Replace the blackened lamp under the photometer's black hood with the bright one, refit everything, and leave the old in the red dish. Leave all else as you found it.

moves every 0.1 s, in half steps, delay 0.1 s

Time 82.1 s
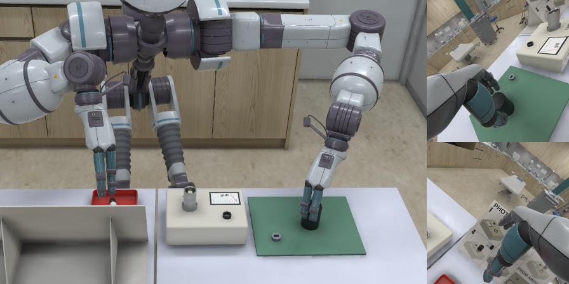C535 R446736552500600501524501403119t521486652i530630654m506630655e334727585 L584781579500600500539500592066t522485653i530398654m505399654e633709709

L500504500
L500500500
hold
Lt500498500i500502500m500501500
Lt500494500i500505500m500505500
hold
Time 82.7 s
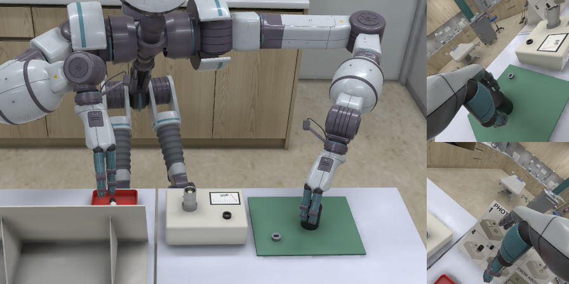C535 R446736552500600501524501403119t521486652i530630654m506630655e334727585 L584783579500600500539500592065t522485653i530399654m505399654e633709708

Li500505500m500505500
Lt500496500i500505500m500505500
Lm500505500
Lt500497500i500504500m500505500
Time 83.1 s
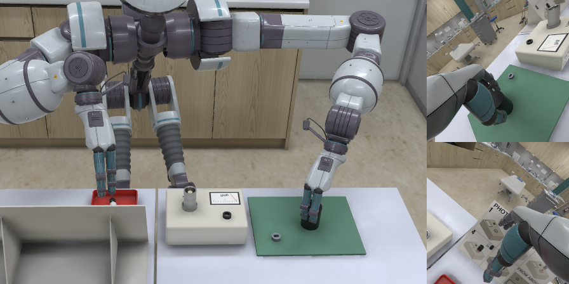C535 R446736552500600501524501403119t521486652i530630654m506630655e334727585 L584783579500600500539500592053t522479653i530406654m505406654e633709708

Lt500497500i500504500m500504500
Lt500496500m500505500
Lt500501500i500499500m500499500
Lt500495500i500502500m501501500
